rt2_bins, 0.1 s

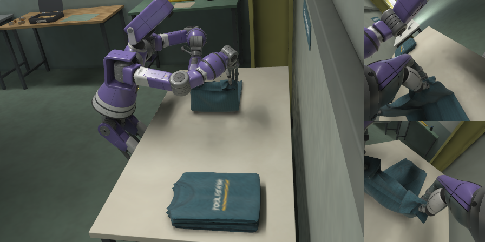R 570 23 1001, 0 0 -100, 1 100 0, 3, tips 15 31 124, 21 49 125, 5 49 126, -13 48 122. L 367 25 1003, 0 0 -100, 1 100 0, 2, tips 15 -37 125, 21 -54 127, 6 -54 126, -13 -49 122. Base. Camera 815 -1834 1858, -25 83 -50, 97 21 -13

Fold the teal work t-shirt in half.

0 128 138 135 128 128 128 255 128 128 128 128 128 128 128 128 128 128 128 128 128 139 135 128 128 128 255 128 128 128 128 128 128 128 128 128 128 128 128 128 128 128
